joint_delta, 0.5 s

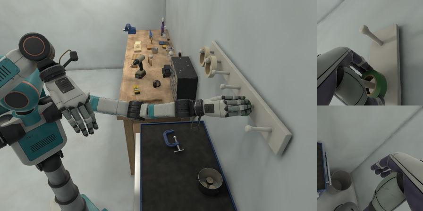R joints 133 10 -76 75 -88 105 -114, 448 54 594, 0 0 -100, 100 0 0, 93, tips 15 -10 122, 21 103 119, 4 105 123, -13 105 119, -28 101 98. L joints 72 40 -30 64 -12 -23 -8, 765 495 530, 65 76 0, -63 53 -57, 54, tips 15 -12 123, 21 -80 123, 4 -82 123, -13 -76 119, -27 -77 107. Torso joints 553. Camera 920 -143 988, -53 60 -60, 76 66 -1

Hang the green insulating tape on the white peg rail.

L500500500501500499500502t500501500i500499500m500499500r500499500l500499500
